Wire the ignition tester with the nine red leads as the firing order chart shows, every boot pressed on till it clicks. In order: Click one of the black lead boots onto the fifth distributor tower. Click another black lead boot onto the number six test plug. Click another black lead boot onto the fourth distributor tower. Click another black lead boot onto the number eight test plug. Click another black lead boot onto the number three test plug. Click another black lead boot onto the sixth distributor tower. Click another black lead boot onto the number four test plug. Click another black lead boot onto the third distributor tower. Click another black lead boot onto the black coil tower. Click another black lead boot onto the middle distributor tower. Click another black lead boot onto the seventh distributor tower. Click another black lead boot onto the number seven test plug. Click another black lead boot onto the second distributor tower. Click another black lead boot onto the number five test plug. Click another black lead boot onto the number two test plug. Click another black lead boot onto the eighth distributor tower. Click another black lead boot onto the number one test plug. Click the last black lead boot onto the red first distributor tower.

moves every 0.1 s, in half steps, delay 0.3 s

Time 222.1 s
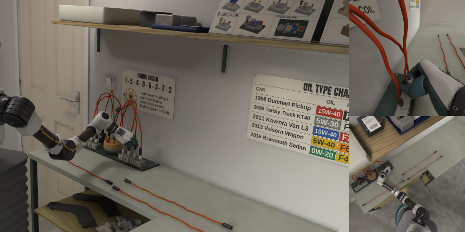C515 R457670741543575550576500435003t516534624i516559626m507545563r490543555l478542551e380655665

R494502500495500497500
R493510502493500496500
R495514503493500496500
R496516501493500496500
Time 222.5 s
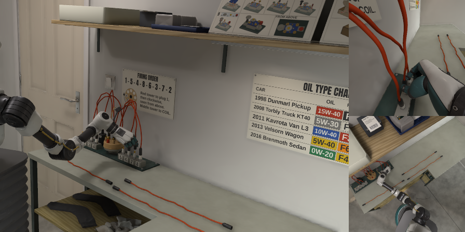C515 R456671741543575549576499435003t516534624i516559626m507545563r490543555l478542551e380655664

R496512501493500494500
R494510500495500495500
Rt501520493i503478491
Rt501524491i504475489
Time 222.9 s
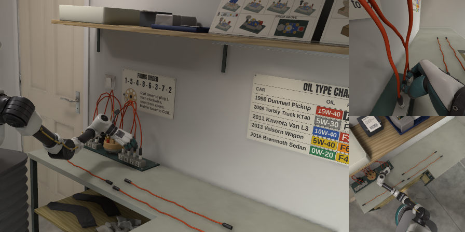C515 R456674741545577545576493435003t516534624i516559626m507545563r490543555l478542551e379655666

Rt502527489i505472487
Rt503530486i506469484
Rt504533484i506465481
Rt504534483i507464480
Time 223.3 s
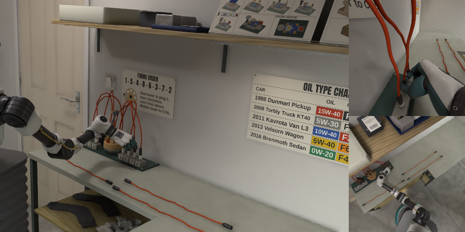C515 R456675741547576544576491435002t516535624i516559626m507545563r490543555l478542551e378655666

Ri507464480
R496506501498500500500
R496512501495500497500
R493518502493500494500
